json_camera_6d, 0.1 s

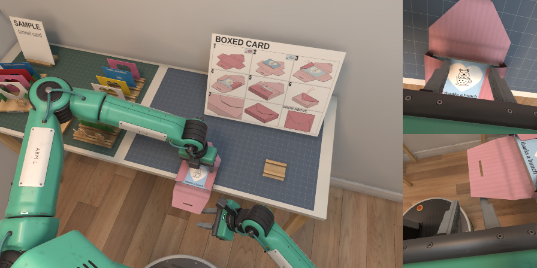R 4 271 922, -73 15 67, 27 -84 48, 34. L -1 110 971, 9 51 85, 95 21 -23, 64. Base. Camera 914, -6 -51 -86
{"right": {"position": [0.004, 0.271, 0.922], "rotation": [-0.635, -0.524, -0.568, 0.266, -0.838, 0.476], "gripper": 0.034}, "left": {"position": [-0.001, 0.110, 0.971], "rotation": [0.298, -0.833, 0.467, 0.950, 0.211, -0.231], "gripper": 0.064}, "base": [0.000, 0.000, 0.000]}

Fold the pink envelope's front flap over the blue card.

{"right": {"position": [0.002, 0.267, 0.915], "rotation": [-0.631, -0.526, -0.571, 0.271, -0.839, 0.473], "gripper": 0.034}, "left": {"position": [-0.001, 0.113, 0.977], "rotation": [0.297, -0.832, 0.468, 0.951, 0.216, -0.219], "gripper": 0.064}, "base": [0.000, 0.000, 0.000]}
